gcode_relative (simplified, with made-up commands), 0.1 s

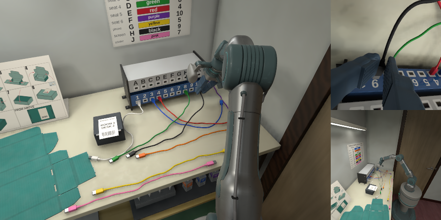R 693 -158 96, 30 28 -91, -8 96 27, 12. Base. Camera -94 175 724, 73 -15 -67, -22 -97 -2

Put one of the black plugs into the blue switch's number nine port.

G91 G1 X7.2 Y1.8 Z-10.5 A0.6 B-0.5 C1.0 S6.4
